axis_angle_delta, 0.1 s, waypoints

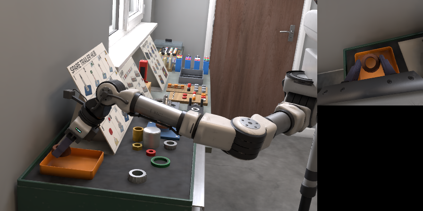R 935 252 62, 61 0 -79, 1 -100 0, 53. Base. Camera 582 1265 567, 8 -94 -33, -99 -11 7

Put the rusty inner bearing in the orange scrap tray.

position: 0.0 -0.1 -0.1; rotation: -0.41 -0.91 0.00 0.3; gripper: 4.3
base: 0.0 0.0 0.0
